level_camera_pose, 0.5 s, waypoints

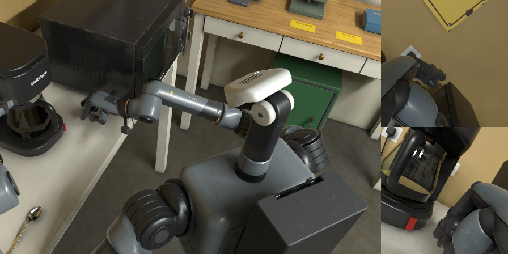R -242 830 848, -62 78 8, -71 -61 35, 0, tips 24 43 81, 23 47 124, 6 44 75, -13 40 67. L -354 507 538, 6 0 100, 100 -4 -6, 96, tips 17 13 122, 29 -106 124, 6 -107 125, -18 -107 121. Camera 877, 8 70 71, 99 -11 0
R439707462438578508429439535000t500500500i500500500m500500500r500500500 L411627384506500600600496494096t500500500i500500500m500500500r500500500

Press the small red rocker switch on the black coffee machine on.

R436711460438578508429439535000t501500500 L412627384
